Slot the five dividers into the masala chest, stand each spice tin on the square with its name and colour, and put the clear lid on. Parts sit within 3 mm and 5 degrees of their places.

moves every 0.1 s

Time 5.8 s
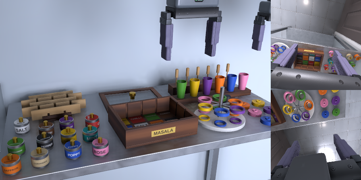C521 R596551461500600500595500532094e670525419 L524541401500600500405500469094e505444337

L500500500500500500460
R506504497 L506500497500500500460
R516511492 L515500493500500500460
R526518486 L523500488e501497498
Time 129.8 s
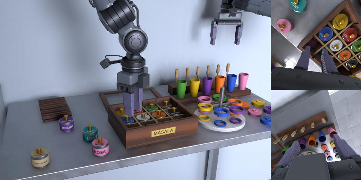C521 R590568551500600500600500508094e652538491 L492596443500600500554500584032e450463453

L457500468500499500500
L458500469
L461501471
L470505477500499501500
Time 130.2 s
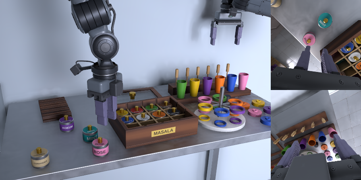C521 R590568550500600500600500508094e652538491 L474596430500600500553500585032e450458453

L481509485
L492507493
hold
hold
hold
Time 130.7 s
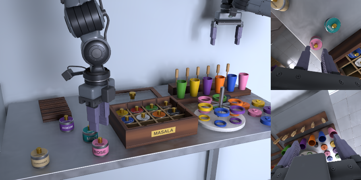C521 R590568551500600500600500508094e652538491 L471598427500600500553500585032e450461452

L500513500500500500496
L500526500
L501527501
L500521500
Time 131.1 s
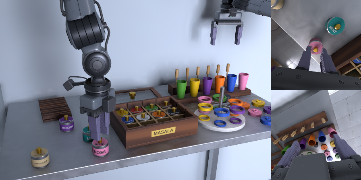C521 R590568550500600500600500508094e652538491 L471606427500600501553500585028e451468449

L500512500
hold
hold
L499499500499500500472
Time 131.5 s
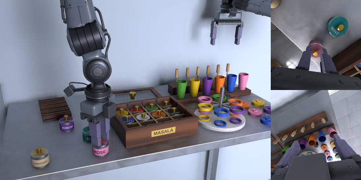C521 R590568551500600500600500508094e652538491 L471610427500600500553500585028e452470448

hold
hold
L500501500
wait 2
L500487500500497500500
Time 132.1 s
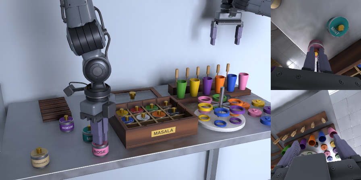C521 R590568551500600500600500508094e652538491 L471610427500600499553501585012e451470449

L501472501500493500500
L504459503500491500500
L511455506500490500500
L523465515501490500500
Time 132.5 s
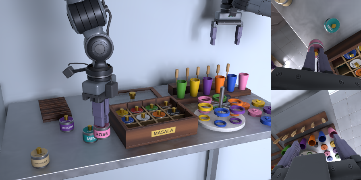C521 R590568550500600500600500508094e652538491 L473594429499600499542501591012e449457454

L536480524501490499500
L543492528500489499500
L541499526500489500500
L529507519500491500500
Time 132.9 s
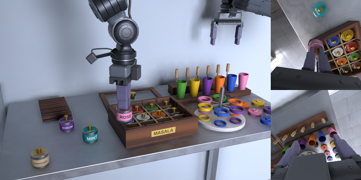C521 R590568551500600500600500508094e652538491 L488588439500600500528500596012e449455455

L516513511500493500500
L506510505
hold
L500500500
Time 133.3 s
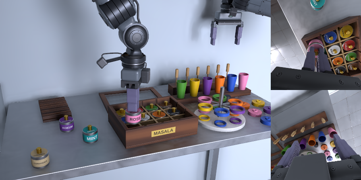C521 R590568551500600500600500508094e652538491 L494592443500600500520500598012e450460453

hold
L500502500
L500514500
L500527500
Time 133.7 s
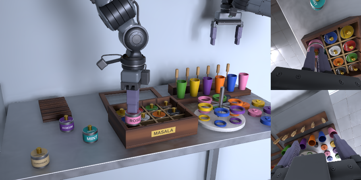C521 R590568551500600500600500508094e652538491 L494595443500600500520500598012e450462453

L501531500
L501528500
L500518500
L500509500500500499510
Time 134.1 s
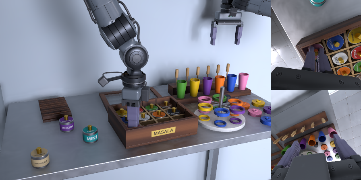C521 R590568550500600500600500508094e652538491 L495607443500600500520500598012e452472449

L500504500500500500507
L500502500
L500502500500500500500
hold
